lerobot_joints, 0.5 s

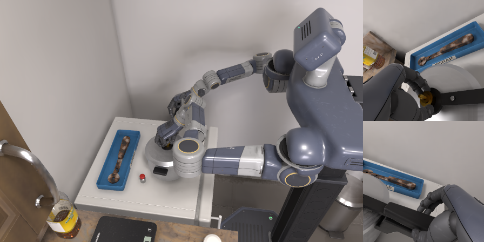R joints 79 70 -99 113 47 -43 55, 502 -229 1005, 19 35 -92, 98 -9 17, 28, tips 16 24 124, 24 67 125, 7 67 125, -10 43 56, -22 42 51. L joints -1 90 -99 82 54 -90 105, 514 -48 1012, 1 0 -100, -94 -33 -1, 21, tips 15 -30 124, 24 -66 126, 6 -65 125, -9 -40 60, -21 -40 55. Torso joints 644. Base. Camera 312 736 1894, 13 -72 -68, -99 -15 -2
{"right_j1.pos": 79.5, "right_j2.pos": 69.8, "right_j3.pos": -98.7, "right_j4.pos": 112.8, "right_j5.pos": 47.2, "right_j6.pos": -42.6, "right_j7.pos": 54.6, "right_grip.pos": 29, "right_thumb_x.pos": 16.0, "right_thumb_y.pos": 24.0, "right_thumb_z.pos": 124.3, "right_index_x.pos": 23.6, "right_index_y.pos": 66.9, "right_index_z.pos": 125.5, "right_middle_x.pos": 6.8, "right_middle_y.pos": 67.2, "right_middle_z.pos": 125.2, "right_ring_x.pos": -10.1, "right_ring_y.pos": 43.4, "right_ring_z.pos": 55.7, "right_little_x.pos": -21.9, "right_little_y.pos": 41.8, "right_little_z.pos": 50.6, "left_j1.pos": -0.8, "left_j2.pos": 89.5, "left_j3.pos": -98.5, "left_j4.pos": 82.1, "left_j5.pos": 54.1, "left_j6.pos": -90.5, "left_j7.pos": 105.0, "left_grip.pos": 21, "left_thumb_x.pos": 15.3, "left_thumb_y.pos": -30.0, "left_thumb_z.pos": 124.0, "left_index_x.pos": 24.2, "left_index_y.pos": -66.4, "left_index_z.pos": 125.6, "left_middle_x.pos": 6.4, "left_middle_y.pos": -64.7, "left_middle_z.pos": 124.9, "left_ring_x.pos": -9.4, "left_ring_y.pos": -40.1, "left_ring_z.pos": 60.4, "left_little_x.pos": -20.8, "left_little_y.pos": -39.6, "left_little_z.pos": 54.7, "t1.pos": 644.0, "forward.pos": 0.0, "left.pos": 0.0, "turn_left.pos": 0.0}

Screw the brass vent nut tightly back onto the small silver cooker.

{"right_j1.pos": 79.4, "right_j2.pos": 74.5, "right_j3.pos": -100.0, "right_j4.pos": 109.0, "right_j5.pos": 59.3, "right_j6.pos": -36.0, "right_j7.pos": 43.6, "right_grip.pos": 14, "right_thumb_x.pos": 14.0, "right_thumb_y.pos": 45.9, "right_thumb_z.pos": 118.1, "right_index_x.pos": 22.2, "right_index_y.pos": 56.5, "right_index_z.pos": 122.6, "right_middle_x.pos": 6.2, "right_middle_y.pos": 56.9, "right_middle_z.pos": 121.2, "right_ring_x.pos": -10.3, "right_ring_y.pos": 43.7, "right_ring_z.pos": 55.5, "right_little_x.pos": -21.5, "right_little_y.pos": 41.8, "right_little_z.pos": 50.6, "left_j1.pos": -3.5, "left_j2.pos": 89.5, "left_j3.pos": -98.6, "left_j4.pos": 81.3, "left_j5.pos": 55.5, "left_j6.pos": -94.4, "left_j7.pos": 110.3, "left_grip.pos": 5, "left_thumb_x.pos": 17.2, "left_thumb_y.pos": -49.3, "left_thumb_z.pos": 117.5, "left_index_x.pos": 22.0, "left_index_y.pos": -52.5, "left_index_z.pos": 121.6, "left_middle_x.pos": 6.2, "left_middle_y.pos": -55.3, "left_middle_z.pos": 121.3, "left_ring_x.pos": -9.9, "left_ring_y.pos": -40.6, "left_ring_z.pos": 57.6, "left_little_x.pos": -21.0, "left_little_y.pos": -40.6, "left_little_z.pos": 52.0, "t1.pos": 644.0, "forward.pos": 0.1, "left.pos": -0.1, "turn_left.pos": 0.0}
